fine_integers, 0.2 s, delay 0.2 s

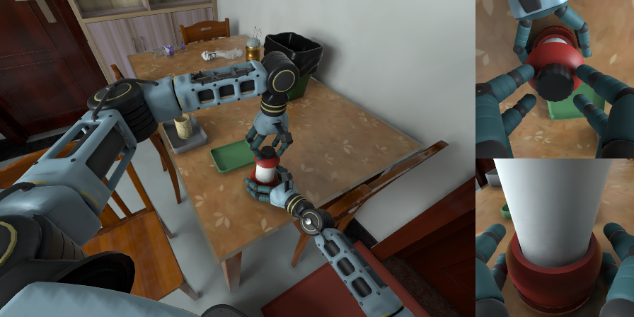R 526 138 33, 50 83 -24, 86 -52 0, 100, tips 18 -58 131, 19 58 131, -19 58 131, -19 -58 131. L 527 138 162, 0 -1 -100, -67 74 -1, 42, tips 19 29 131, 19 -29 131, -19 -29 131, -19 30 131. Base. Head 26 48. Camera 125 35 578, 60 29 -74, 44 -90 0
52580,13843,3272,-18210,-10289,-14233,10009,1844,-5817,13101,1857,5812,13114,-1857,5823,13085,-1857,-5795,13101,52659,13795,16238,11253,-29286,142,4196,1899,2927,13071,1857,-2890,13056,-1857,-2909,13065,-1857,2970,13112,0,0,0,4533,8371

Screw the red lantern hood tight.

51572,12311,4309,-18207,-10286,-14232,11170,1844,-6517,13101,1857,6511,13114,-1857,6523,13085,-1857,-6495,13101,52658,13800,17856,11296,-29398,199,4530,1901,3265,13069,1857,-3228,13056,-1857,-3242,13063,-1857,3251,13109,-2,-11,-2,4524,8372
